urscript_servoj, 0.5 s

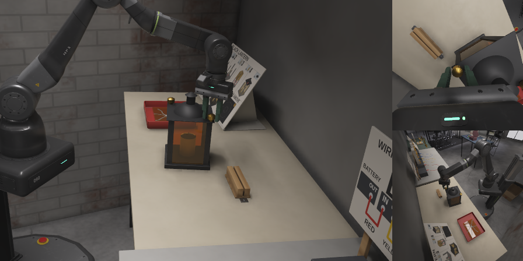R joints -32 45 61 0 74 -56, 604 268 196, 0 0 -100, -100 2 0, 33. Torso joints 430. Base. Camera 1028 -965 738, -33 85 -42, 92 39 8
servoj([-0.5642, 0.7874, 1.0641, 0.0013, 1.2908, -0.9843])
rq_move(180)
set_torso([0.430])
set_base([0.000, 0.000, 0.0000])

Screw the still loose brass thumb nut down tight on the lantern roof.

servoj([-0.5647, 0.7887, 1.0627, -0.0007, 1.2894, -1.6790])
set_base([0.000, 0.000, 0.0001])
